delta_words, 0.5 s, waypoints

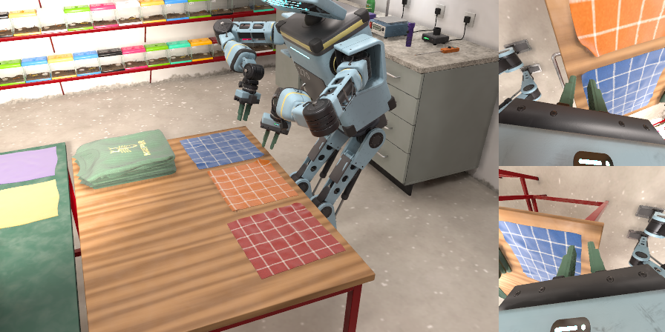R -45 857 1897, -25 95 -20, 74 32 59, 23. L 59 859 1637, -30 95 2, -95 -30 3, 23. Base. Camera 1693, -1 50 86, 100 2 0

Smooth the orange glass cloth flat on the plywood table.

R left 18 up 46 near 9 tipaway 6 cw 10 tipright 8 open 4 L left 16 up 43 near 7 ccw 14 tipright 10 open 4 B500500500
